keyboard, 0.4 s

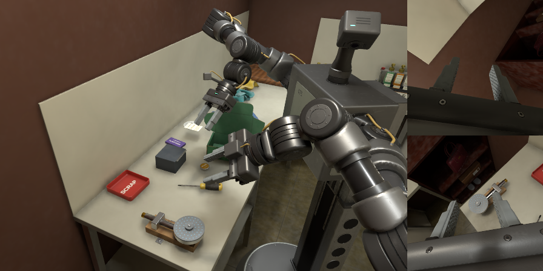R 12 480 834, -53 68 -51, -55 18 81, 55. L 25 435 541, -74 61 27, -1 40 -92, 50. Base. Camera 908, 1 53 85, 100 -3 0

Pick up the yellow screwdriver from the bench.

R> a24 f89 w28 i6 e12 l7 L> a42 f31 w78 i8 q6 l5
